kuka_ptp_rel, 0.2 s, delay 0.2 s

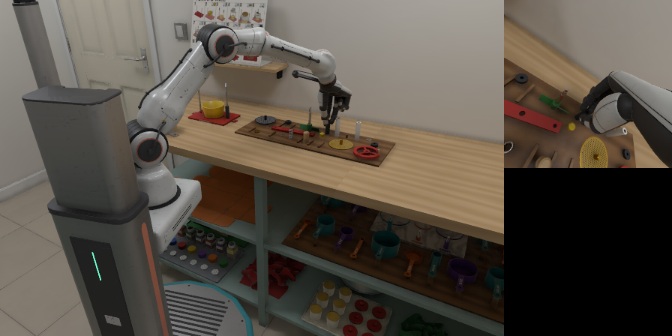R joints 44 40 72 14 43 -51, 667 -474 930, 0 0 -100, 94 -33 0, 8, tips 22 51 176, 33 78 178, 9 81 178, -14 58 85, -30 58 76. Torso joints 468. Base. Camera -795 -582 1495, 84 25 -48, 27 -96 -3

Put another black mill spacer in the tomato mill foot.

PTP_REL {A1 -0.36, A2 -2.40, A3 0.35, A4 -1.86, A5 2.05, A6 1.22}
GRIP(0.0)
SET_thumb({thumb_x 0.1, thumb_y -3.3, thumb_z 1.0})
SET_index({index_x 1.0, index_y 2.0, index_z 0.7})
SET_middle({middle_x -0.7, middle_y 0.7, middle_z 0.3})
SET_ring({ring_x 0.0, ring_y 0.3, ring_z -0.9})
